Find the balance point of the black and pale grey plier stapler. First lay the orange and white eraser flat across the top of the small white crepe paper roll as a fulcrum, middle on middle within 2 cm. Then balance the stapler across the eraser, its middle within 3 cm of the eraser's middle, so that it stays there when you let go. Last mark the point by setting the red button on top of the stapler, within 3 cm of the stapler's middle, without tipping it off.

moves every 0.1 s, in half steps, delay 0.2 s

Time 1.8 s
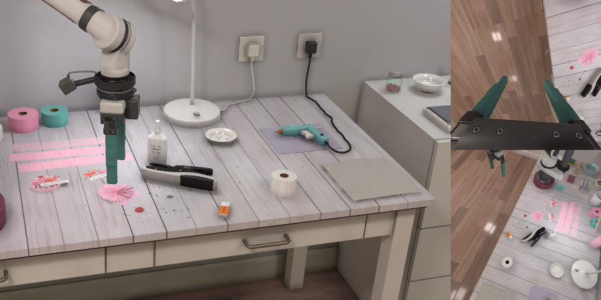C526 R458661549500600500504500600080

hold
R508504509500500497500
R519512524499500492500
R537522546500502484500
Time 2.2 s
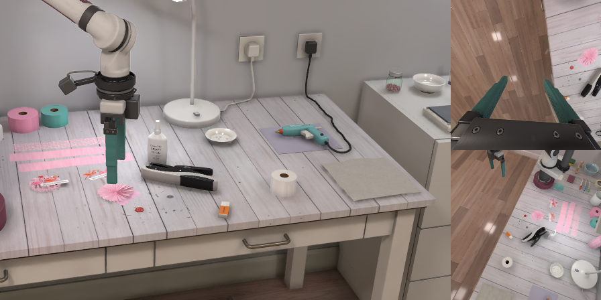C526 R458662550501600500504500600080

R552530566501502477500
R563534580500502472500
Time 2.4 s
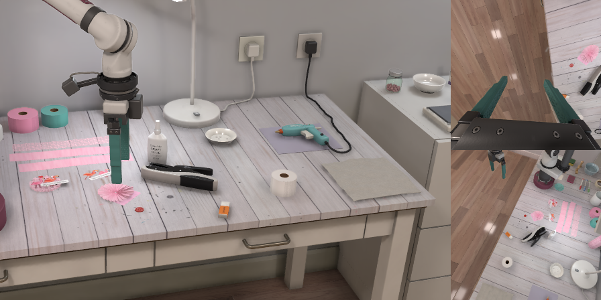C526 R461663552504600499504500600080

R568536587500502469500
R569538590498504467500
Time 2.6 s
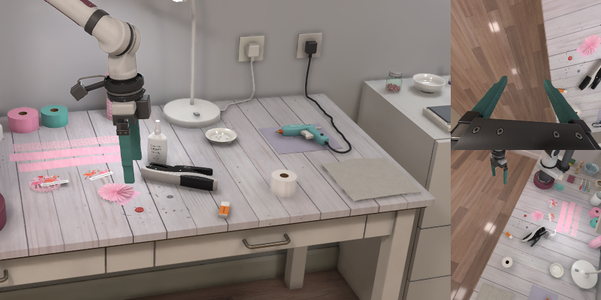C526 R466666559512599499505500600080

R569538590498504467500
R570536588500502469500
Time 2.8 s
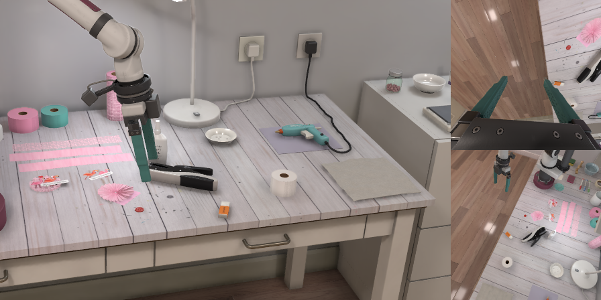C526 R474670568522597498506501600080

R568536584500502469500
R560532575500502472500
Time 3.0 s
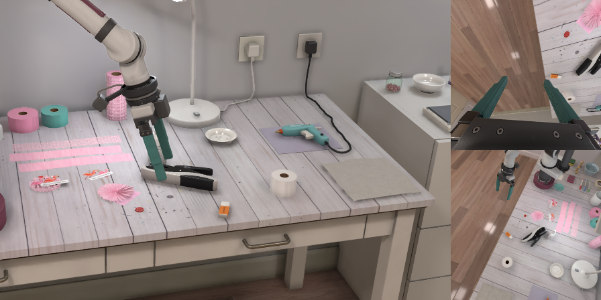C526 R481674577533594496507501600080

R549526566500500474500
R539520553501500480500
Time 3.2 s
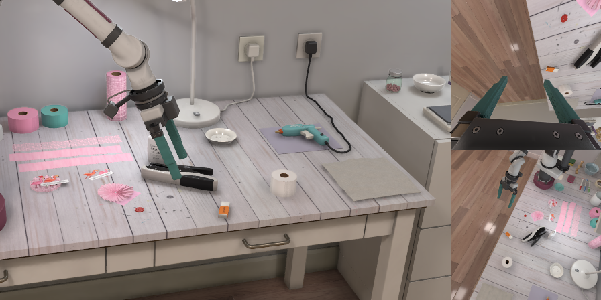C526 R487678586542591495508501600080

R531516544501500486500
R528514536500500487500
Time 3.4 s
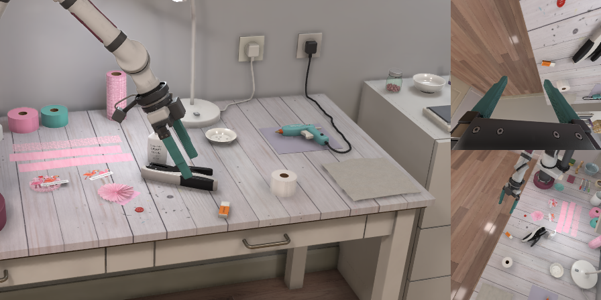C526 R492681592549587495509501600080

R523514529499500489500
R520512526500500490500
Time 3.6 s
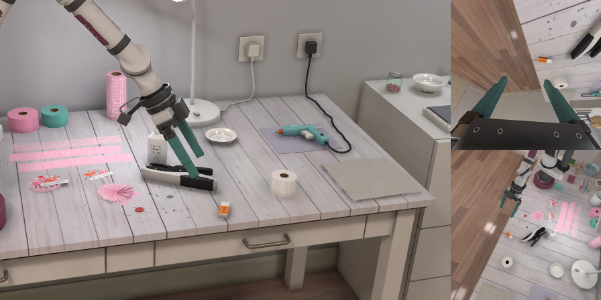C526 R495682596552585495509500600080

R518510525502500491500
R518512522501502493500
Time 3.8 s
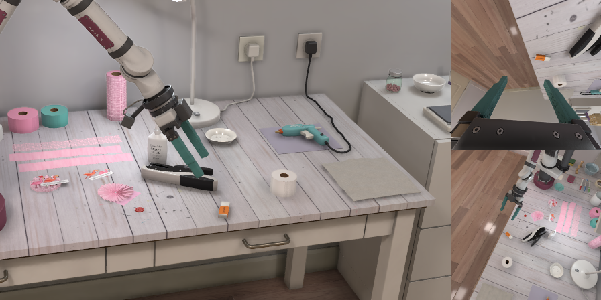C526 R497684599556583494509501600080

R519514521499502492500
R519516524500500490500
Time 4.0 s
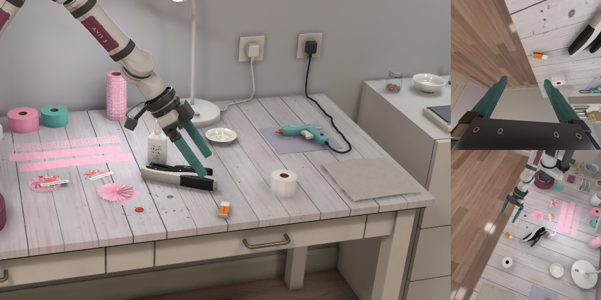C526 R500685602558581494510500600080

R522518526500500490500
R526526532499502489500
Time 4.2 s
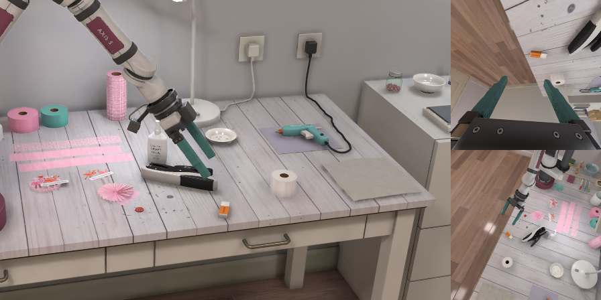C526 R501687603560580494510500600080

R530536535497502487500
R529554534500500487500
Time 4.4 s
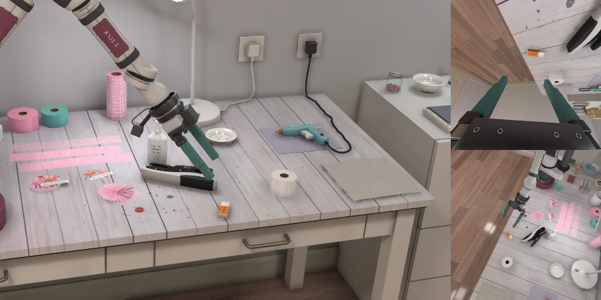C526 R503689606563578494510500599080

R527572527500500490500
R519574518501500493500
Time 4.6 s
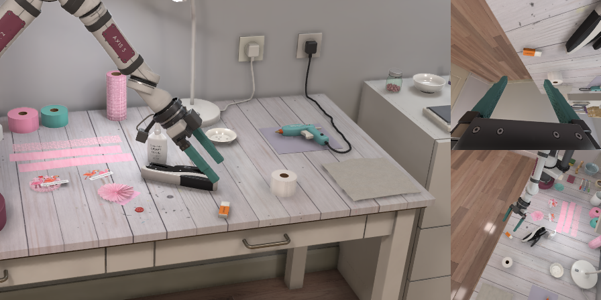C526 R507693610566575492511501599080

R509558508
R504536501
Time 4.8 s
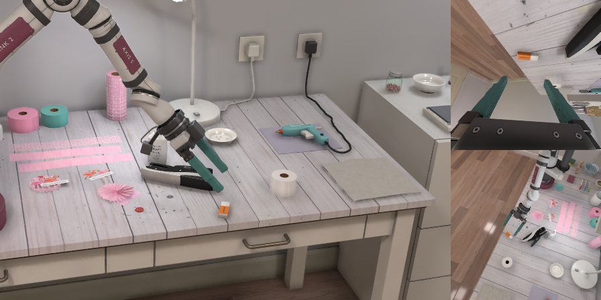C526 R509701612568573492511500599080

R503518500
R500508500
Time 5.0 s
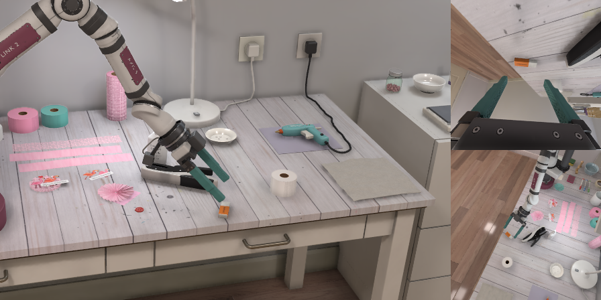C526 R510707613569572492511500599080

hold
hold
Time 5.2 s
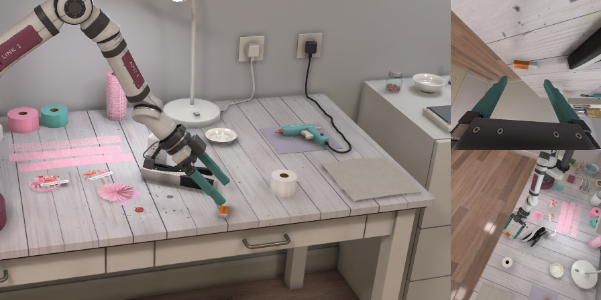C526 R510708613569572492511500599080

R501502498
R503518497
R507534495
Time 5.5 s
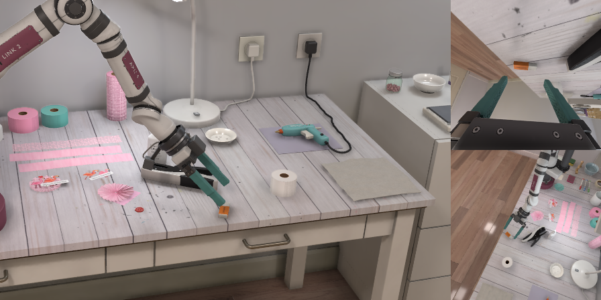C526 R510708613569572492511500599080

R509540495
R508536496
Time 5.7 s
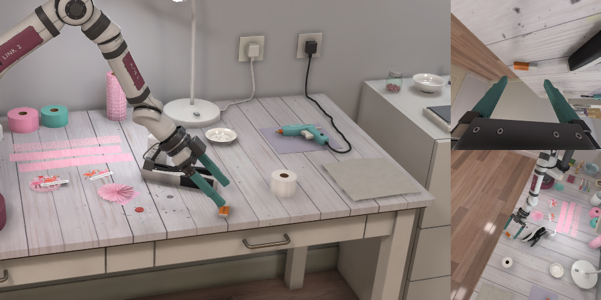C526 R510711613569572492511500599080

R504524498
R503512500
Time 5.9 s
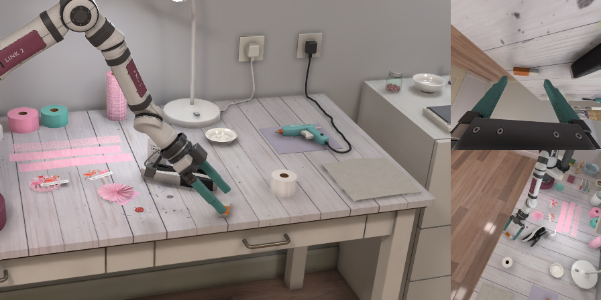C526 R511714612569572492511500599080

hold
hold
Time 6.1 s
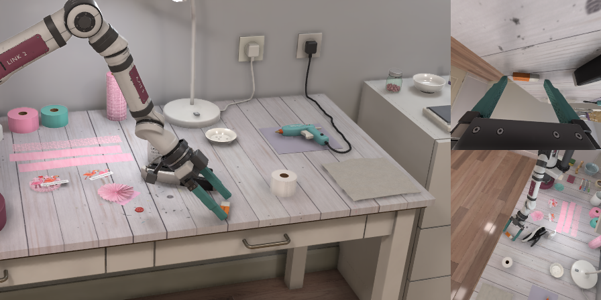C526 R512717612569572492511500599080

R500500500500502500460
R500500500500502500460
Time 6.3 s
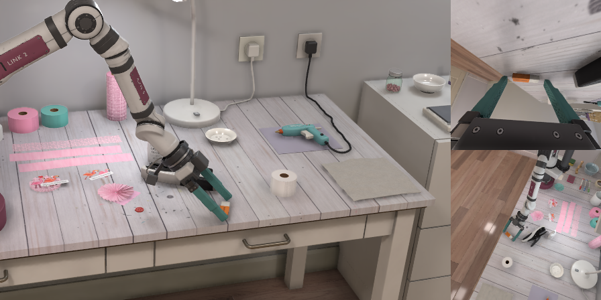C526 R512717612569572492511500599080

R500502500500500500460
R498500499500500500460
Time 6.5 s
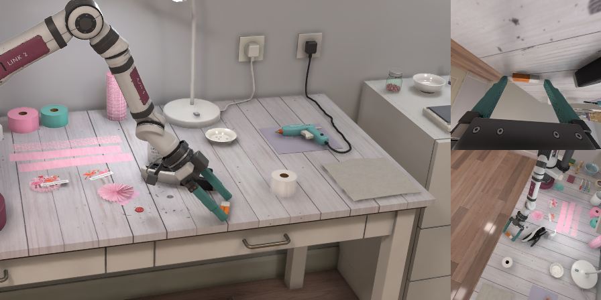C526 R512717612569572492511500599080

R498500499500500500460
R500500500500500500490
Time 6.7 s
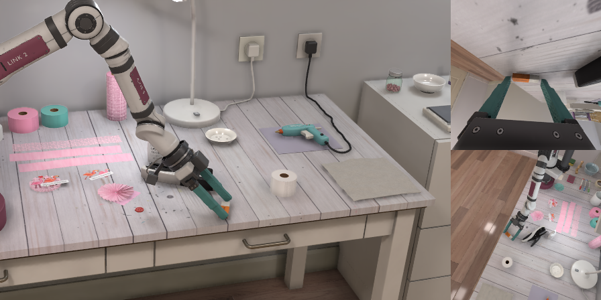C526 R512717612569572492512500599059

R500500500500500500490
R500500500500500500490
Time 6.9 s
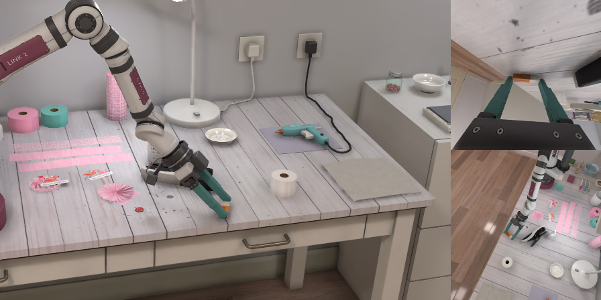C526 R512717612569572492512500599056

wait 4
R500482503
R502462510
R519452524500498500500
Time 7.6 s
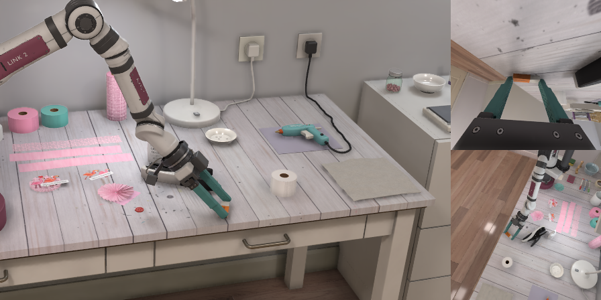C526 R512717612569572492512500599056

R541452539500496500500
R553460546500496500500
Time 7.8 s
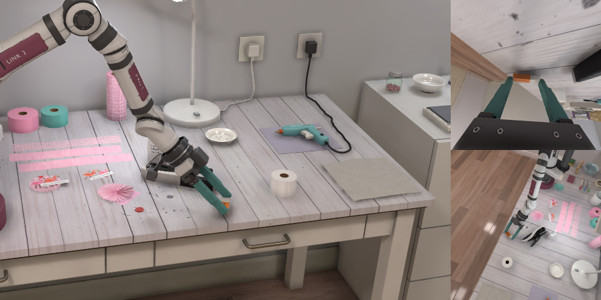C526 R512714613569572492512500599056

R556468546500496500500
R554474544501496498500
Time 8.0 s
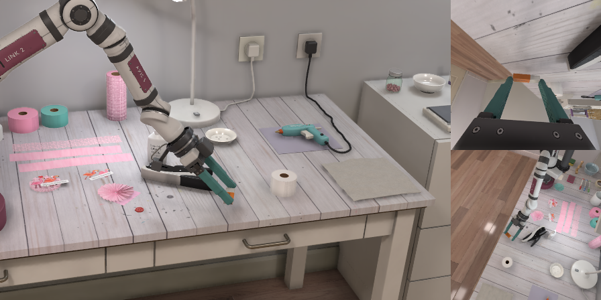C526 R516709616569572493511500599056

R551476542501494498500
R549480538
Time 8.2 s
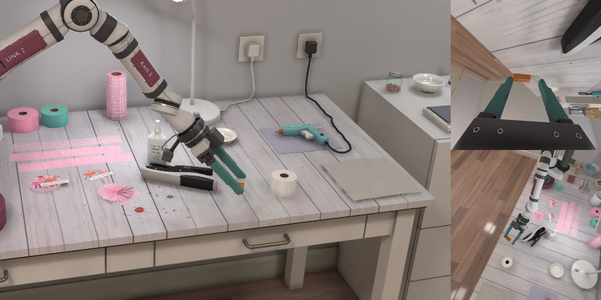C526 R521706621569572493510500600056

R549482538500496500500
R550484536
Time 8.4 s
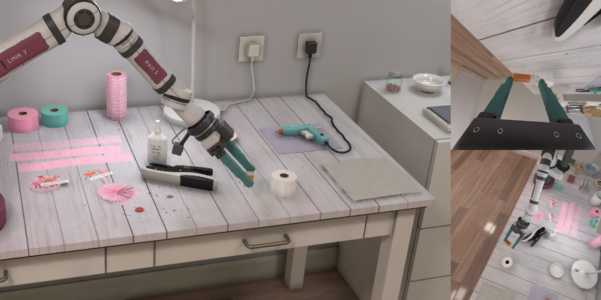C526 R526703625569572495508500600056

R552486537500496500500
R554490539
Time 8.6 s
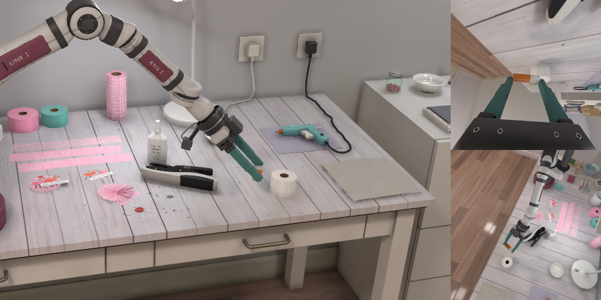C526 R531701629569572495507500600056

R550496536500496497500
R538506526
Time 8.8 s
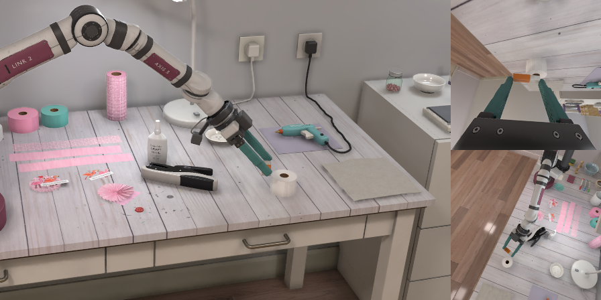C526 R538700634569573496505500600056

R525514513501498498500
R513516506
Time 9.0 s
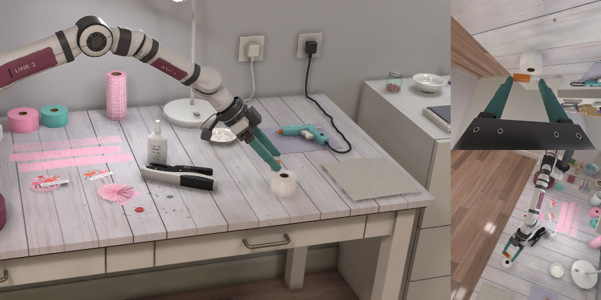C526 R542699637569572497504500600056

R507510501
R503504500
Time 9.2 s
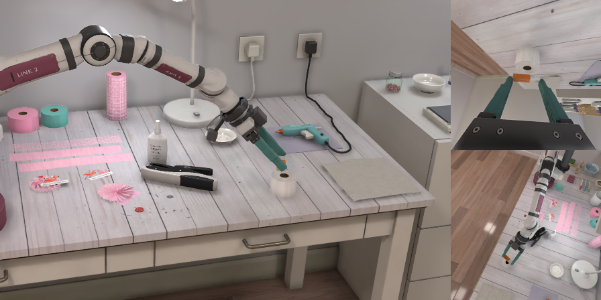C526 R545701639569572498504500600056

hold
hold
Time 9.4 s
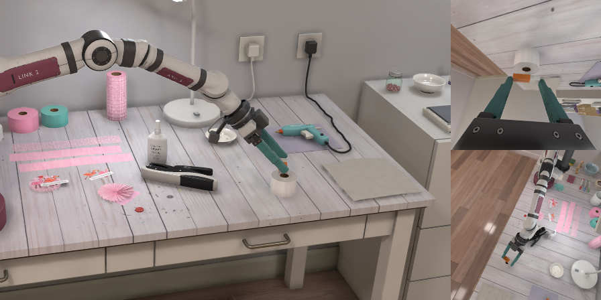C526 R545702639569572498503500600056

R504514498
R507524498
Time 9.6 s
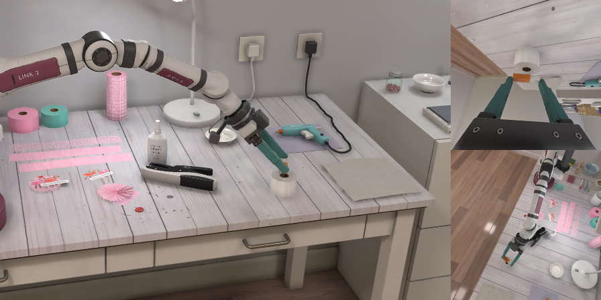C526 R545702639569572498504500600056

R507526498
R503518500
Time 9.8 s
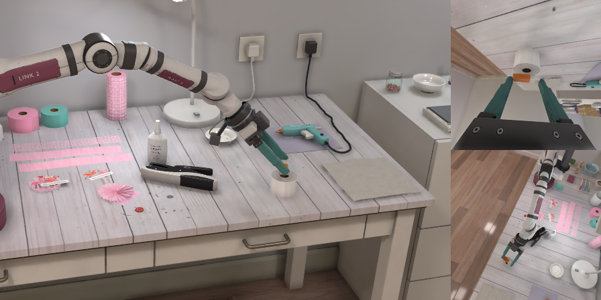C526 R546704639569572498504500600056

R502510501
R500508500
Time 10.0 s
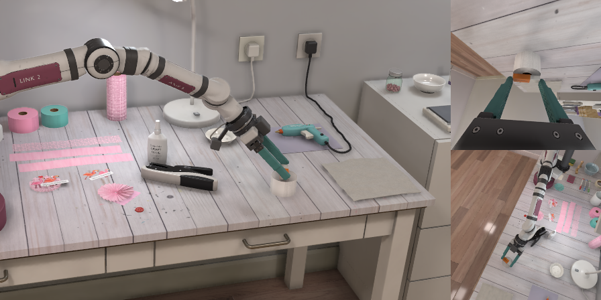C526 R547706638569572498504500600056

hold
hold
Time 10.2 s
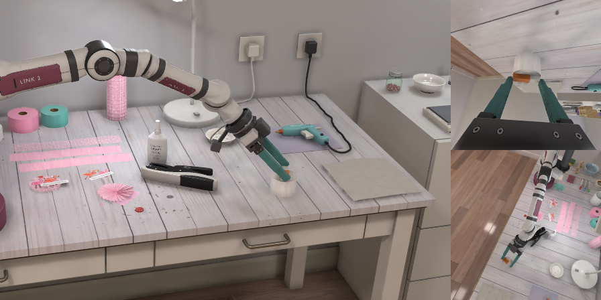C526 R547707639569572498504500600056

hold
R500502500500500500520
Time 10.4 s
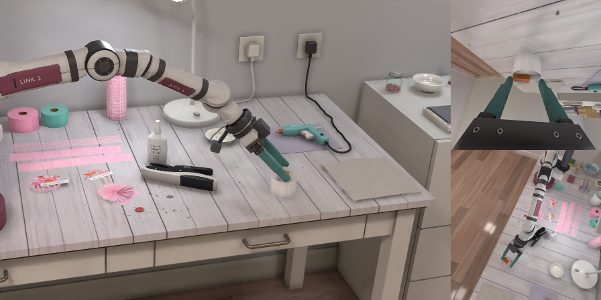C526 R547707639570572498504500600056

hold
hold
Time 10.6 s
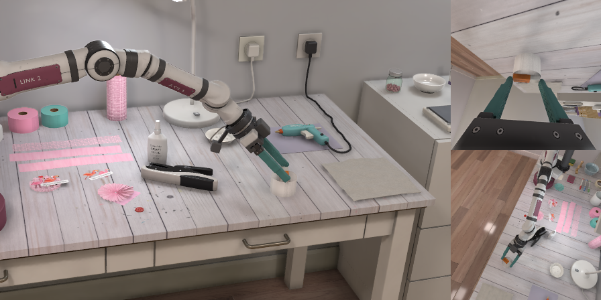C526 R547707638570572498504500600056

hold
hold
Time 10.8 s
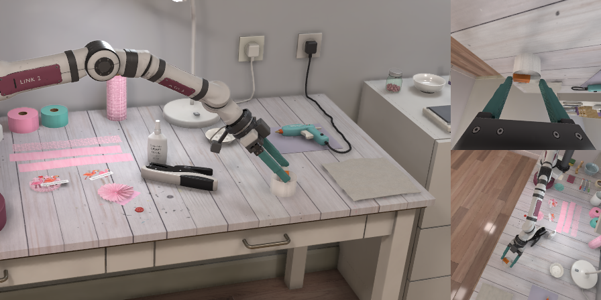C526 R547708639570572498504500600073

hold
hold
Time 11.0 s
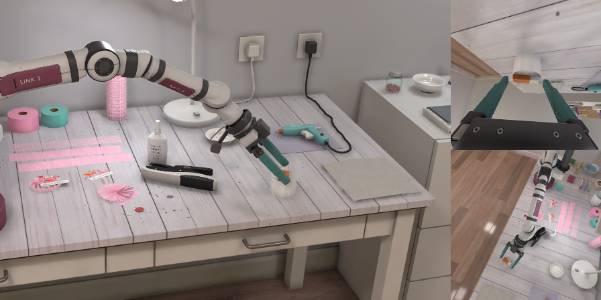C526 R547708639570572498504500600076

hold
R496486499
R489470501
R465460505500502503500
R437462508499504504500
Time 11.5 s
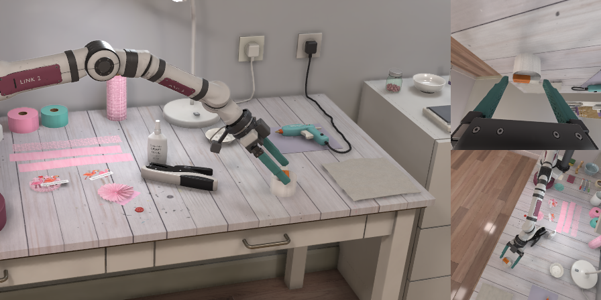C526 R546707638570572498503500600076

R410472512499504507500
R392486515501506508497
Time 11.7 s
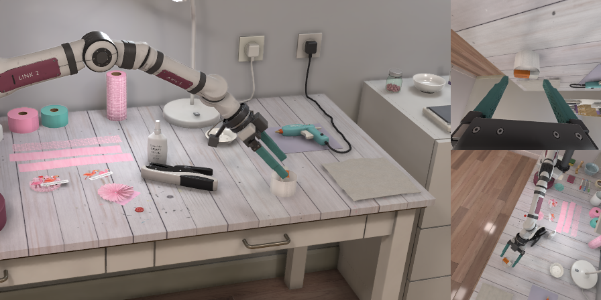C526 R544703639569572498504500600076

R382496514501508508497
R379500515500508510500
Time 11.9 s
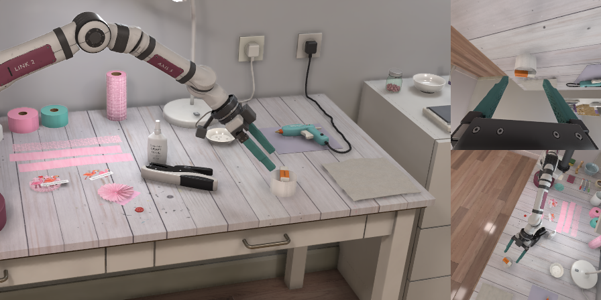C526 R535699640568573497505500600076

R379502515500508510500
R379504515500508510500
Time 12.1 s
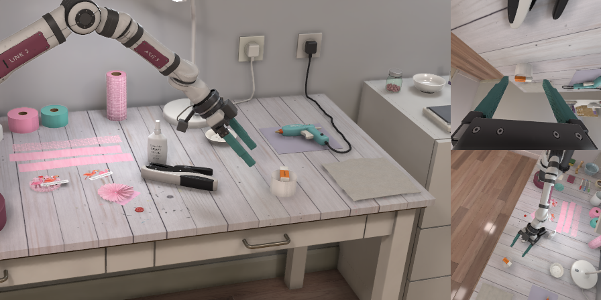C526 R520698642566575495508499600073

R381504516500508510500
R382506514501508511500
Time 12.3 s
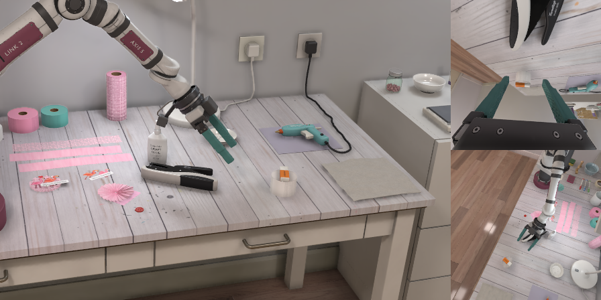C526 R508698644564577493511500599073

R386510513501508511500
R397516512501506508500
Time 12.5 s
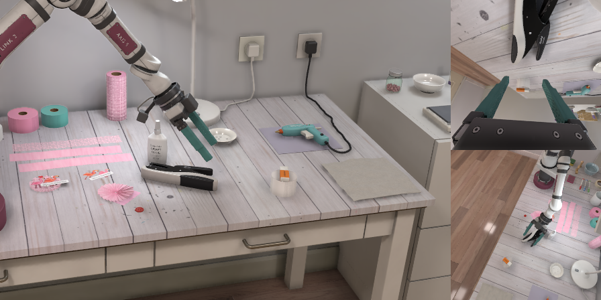C526 R499698645562578492513500599073

R427522510499504507500
R459526505501504506500
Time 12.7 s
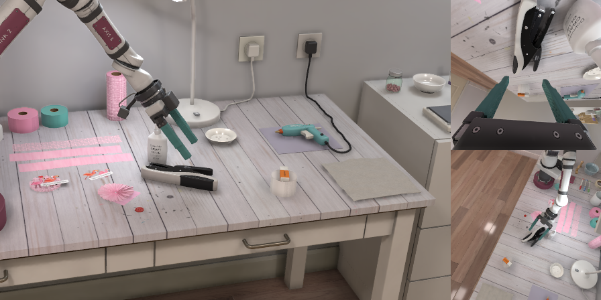C526 R487699647559580491515499599073

R483524502
R496516499
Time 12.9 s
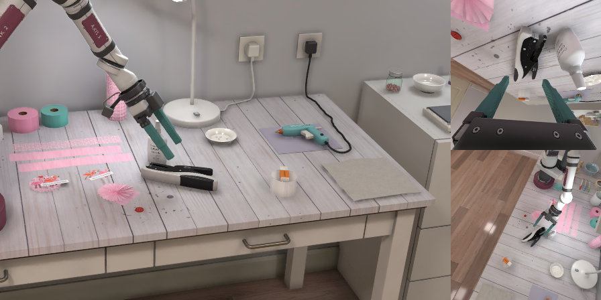C526 R478702648557581490517500599073

hold
hold
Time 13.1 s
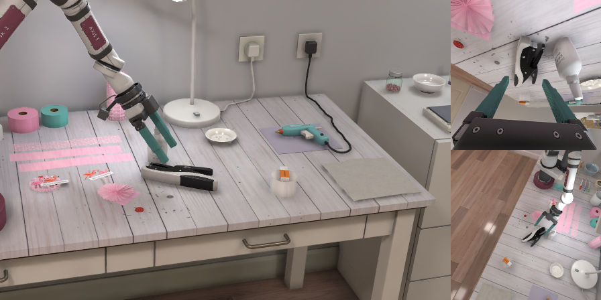C526 R477703648557582490518500598073

hold
R504514501
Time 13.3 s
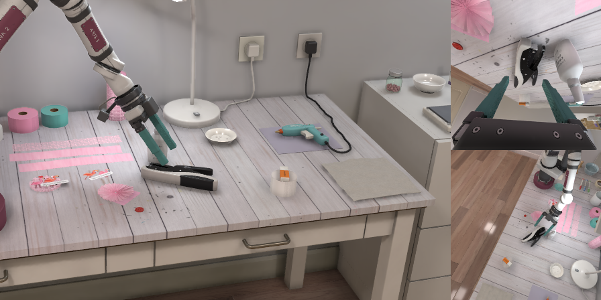C526 R477704648556582490518500598073

R508532499
R510546498
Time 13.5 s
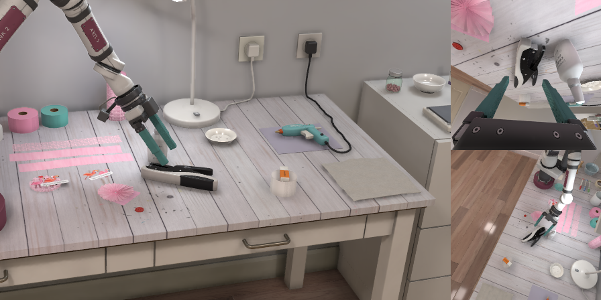C526 R477704648556582490518500598073

R510550498
R508540499
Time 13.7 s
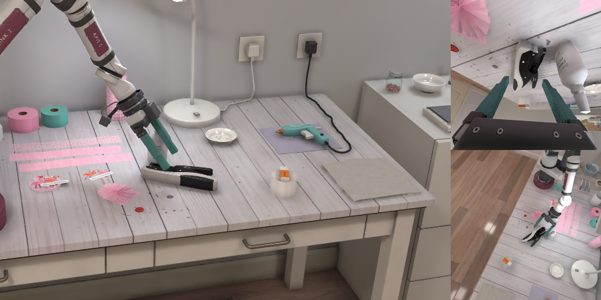C526 R478709648556582490518500598073

R506528499500500500500
R504516501
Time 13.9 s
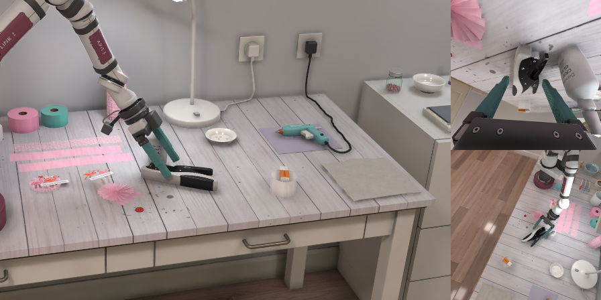C526 R479714647556582490518500598073

R503508500
hold
